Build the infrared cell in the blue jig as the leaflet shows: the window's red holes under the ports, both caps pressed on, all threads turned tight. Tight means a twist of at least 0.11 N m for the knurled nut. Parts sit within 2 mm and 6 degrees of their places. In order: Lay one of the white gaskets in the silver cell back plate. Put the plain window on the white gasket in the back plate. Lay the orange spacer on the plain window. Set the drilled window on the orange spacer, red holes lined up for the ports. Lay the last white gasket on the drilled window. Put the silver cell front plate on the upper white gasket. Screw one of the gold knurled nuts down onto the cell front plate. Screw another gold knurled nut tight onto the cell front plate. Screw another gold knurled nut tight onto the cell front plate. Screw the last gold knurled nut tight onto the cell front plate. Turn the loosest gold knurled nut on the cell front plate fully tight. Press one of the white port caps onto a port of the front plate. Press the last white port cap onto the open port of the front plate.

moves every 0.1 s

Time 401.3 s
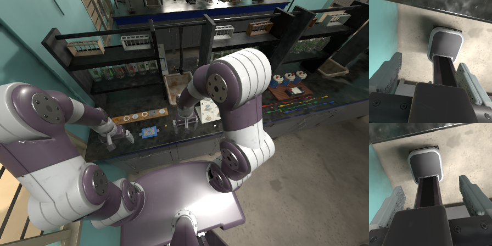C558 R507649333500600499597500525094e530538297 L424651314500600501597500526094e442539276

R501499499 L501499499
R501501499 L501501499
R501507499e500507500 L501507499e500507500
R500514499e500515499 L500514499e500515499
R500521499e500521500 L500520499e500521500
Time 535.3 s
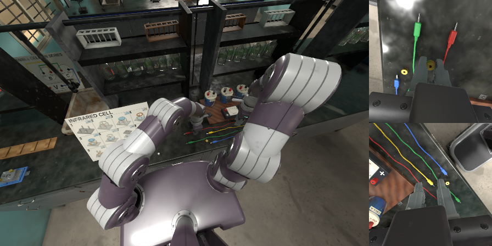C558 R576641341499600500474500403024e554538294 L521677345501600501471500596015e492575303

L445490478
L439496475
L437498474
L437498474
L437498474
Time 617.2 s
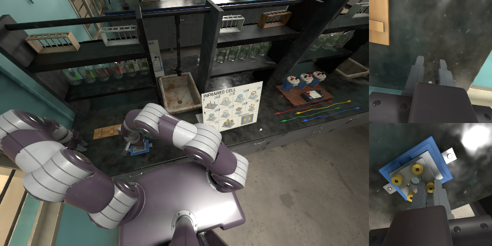C558 R438685320501600500598499483014e483579301 L360671315500600500527500404024e403568285

R502499499500554501500
R502499499500554501500
R501499499500552500500
R501499499500482500500
hold
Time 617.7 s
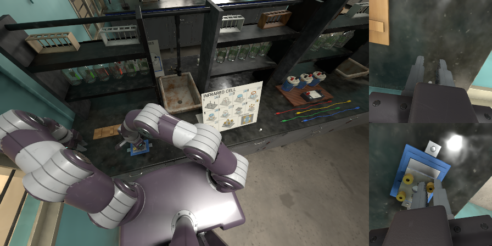C558 R438685320500600500586500449014e483579301 L360670315500600500527500404024e403568285

R502499499
hold
hold
R502499499500514500500
R502499499500527500500
R502499499500530500500
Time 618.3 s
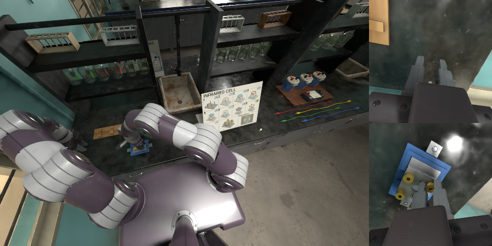C558 R438685320500600500577500437014e483579301 L360670315500600500527500404024e403568285

R502499499500526500500
R502499499500520500500
R502499499500515500500
R502499499500510500500
R501499499500507500500
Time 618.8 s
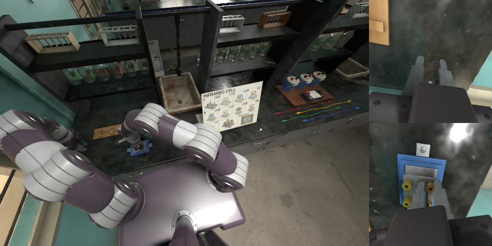C558 R438685320500600500553500415014e483579301 L360670315500600500527500404024e403568285

hold
hold
R502499499500501501511
hold
R501499499500501500500
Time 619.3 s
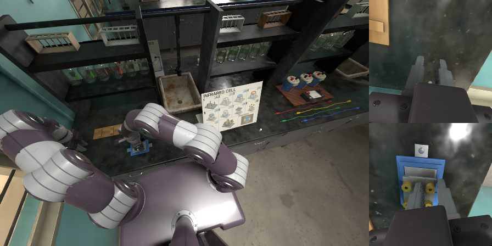C558 R438685320500600500551500414025e483579301 L360670315500600500527500404024e403568285

hold
R501499500500498500500
R501497500500486500500
R501496499501472500500
R501495499501459500500
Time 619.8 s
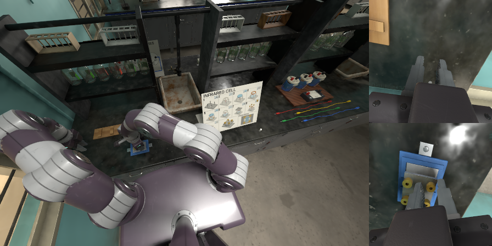C558 R438684320500600500566500425025e483578301 L360670315500600500527500404024e403568285

R502494499500450500500
R501494500500445500500
R501495501500445500500
R500495503501445500500
R500496504501445500500
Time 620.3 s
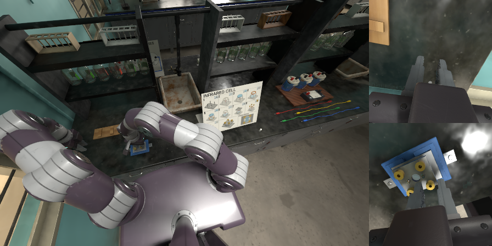C558 R438682321500600500599500512025e484577301 L360670315500600500527500404024e403568285

R500498506501444499500
R499499507500445499500
R499499507500445499500
R500499507500445500500
R500499507501444500500
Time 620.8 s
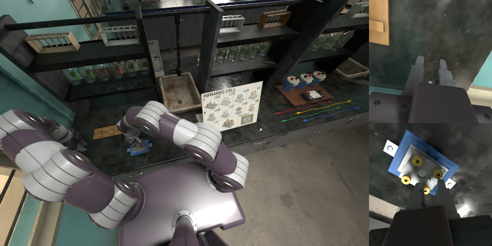C558 R437681325500600500543500590025e484578303 L360671315500600500527500404024e403568285

R500499507501444500500
R499499508501445500500
R499499508500445500500
R500500506500445500500
R500501504501445500500
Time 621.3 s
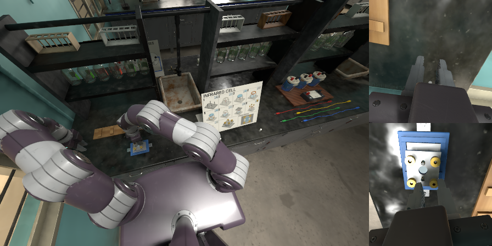C558 R436681329500600499446501584025e483580305 L360670315500600500527500404024e403568285

R500502503501445500500
R501503501501445500500
R501504500501445500500
R501504500501446500500
R501503500500453500500
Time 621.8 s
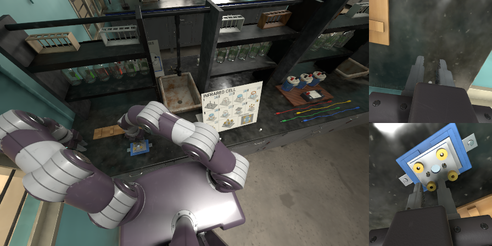C558 R435684330500600500400500500025e483582306 L360670315500600500527500404024e403568285

R502502499500463500500
R502501499500479500500
R501500499501492500475
hold
hold
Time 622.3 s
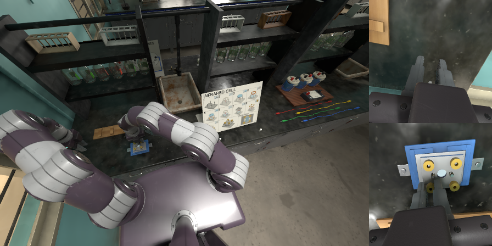C558 R435685330500600500406500465014e483583306 L360671315500600500527500404024e403568285

hold
hold
hold
R502499500500523501500
R502499500499546501500
R502499500499556500500
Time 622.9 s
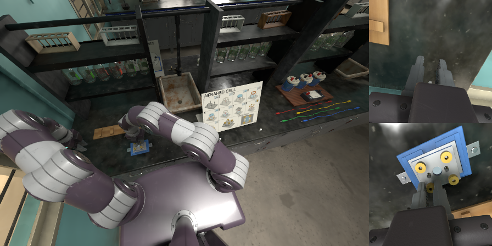C558 R435685330500600500400500506014e483583306 L360670315500600500527500404024e403568285

R502499500500557500500
R503499500500557500500
R503499500500556500500
R503499500500556500500
R503499499500557500500
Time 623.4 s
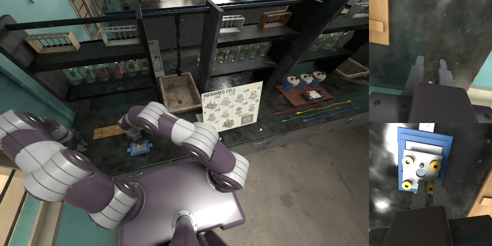C558 R435685330500600500452500588014e483583306 L360671315500600500527500404024e403568285

R503499499500557500500
R503499499500557500500
R503499499499557501500
R503499499499557501500
R503499499499557500500
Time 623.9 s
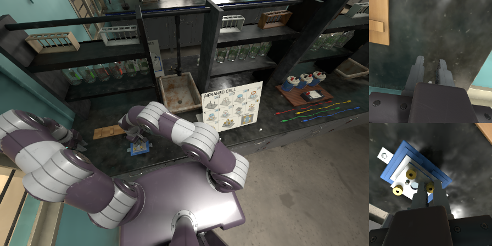C558 R435685330499600500550500587014e483583306 L360670315500600500527500404024e403568285

R503499499499557500500
R503499499499557500500
R503499499499557500500
R503499499499556500500
R503499499500556500500
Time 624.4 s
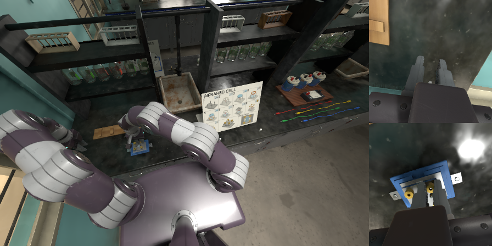C558 R435685330500600500600500503014e483583306 L360671315500600500527500404024e403568285

R502499499500557500500
R502499499500557501500
R502499499500557501500
R502499499500554501500
R501499499500491500500
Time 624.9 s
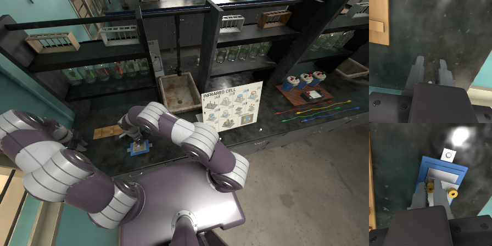C558 R435685330500600500563500423014e483583306 L360670315500600500527500404024e403568285

hold
hold
hold
hold
R502499499500513500500
R502499499500526500500
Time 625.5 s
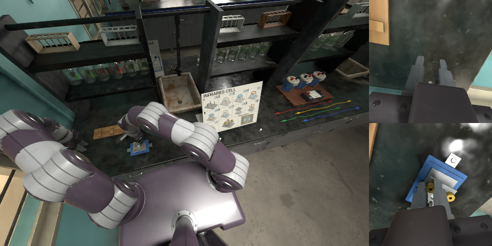C558 R435685330500600500578500438014e482583306 L360670315500600500527500404024e403568285

R501499499500530500500
R501499499500526501500
R501499499500520501500
R501499499500514500500
R501499499500510500500
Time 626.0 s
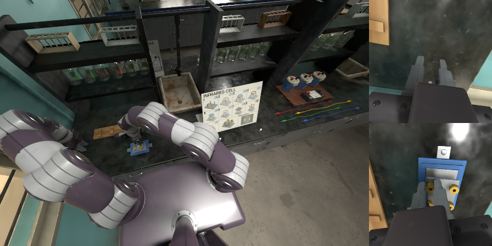C558 R435685330500600500547500412014e482583306 L360670315500600500527500404024e403568285

R501499499500507500500
hold
hold
R501499499500501501511
hold
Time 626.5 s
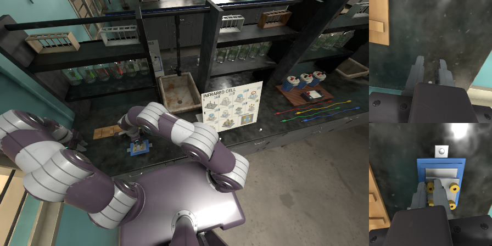C558 R435685330500600500542500409016e482583306 L360670315500600500527500404024e403568285

hold
hold
R502498499
R500493497
R497488492500501500500
R488490478
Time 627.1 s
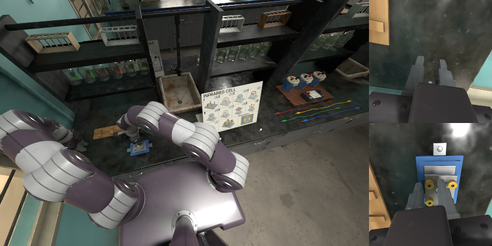C558 R434682329500600500541500409025e483581305 L360670315500600500527500404024e403568284

R481496466500501500500
R484505471
R492510484
R499508495
R501502499
